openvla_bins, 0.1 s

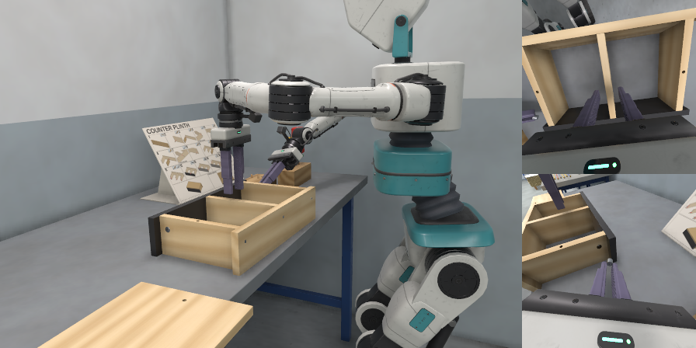R 4 42 1455, -57 70 -42, -55 6 84, 12. L -75 36 1173, 3 98 21, -48 20 -85, 44. Base. Camera 420, -3 -98 -21

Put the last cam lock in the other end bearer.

128 129 126 128 124 130 0 128 128 128 128 128 128 88 128 128 128
